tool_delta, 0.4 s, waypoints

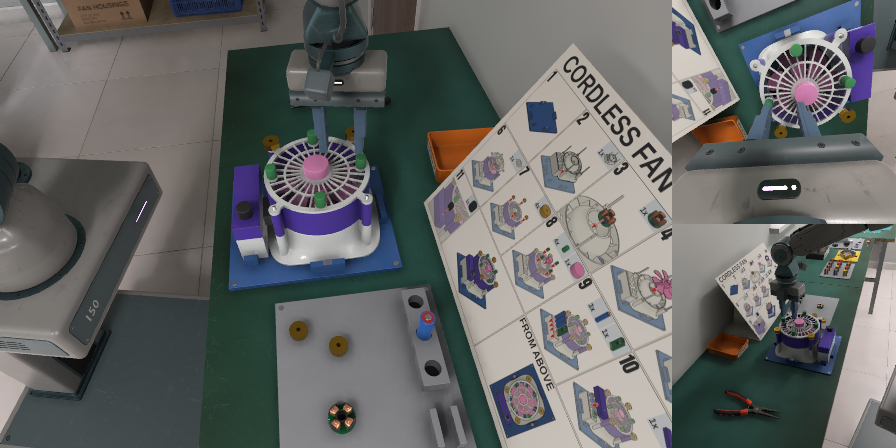R -11 390 449, 0 100 -1, -100 0 10, 36. Camera 542, -4 78 62, 100 5 0

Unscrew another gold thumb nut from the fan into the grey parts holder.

R444489504499500584500
